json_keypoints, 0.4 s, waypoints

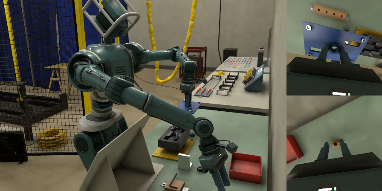R 665 -344 904, 39 -7 -92, -18 -98 0, 35. L 383 228 986, 0 0 -100, -1 -100 0, 36. Base. Camera 755 -1127 1434, -41 87 -27, 91 42 -3
{"right": {"points": [618.9, -335.4, 1014.5, 670.3, -316.4, 904.2, 660.3, -370.7, 904.0]}, "left": {"points": [382.6, 228.5, 1105.5, 382.5, 200.3, 985.6, 382.7, 255.9, 985.4]}, "base": [0.0, 0.0, 0.000]}

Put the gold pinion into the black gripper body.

{"right": {"points": [615.6, -333.6, 1000.0, 667.0, -314.7, 889.8, 657.0, -369.0, 889.6]}, "left": {"points": [381.7, 228.6, 1107.1, 382.4, 218.0, 987.2, 382.3, 238.0, 987.1]}, "base": [0.6, -0.1, -0.001]}
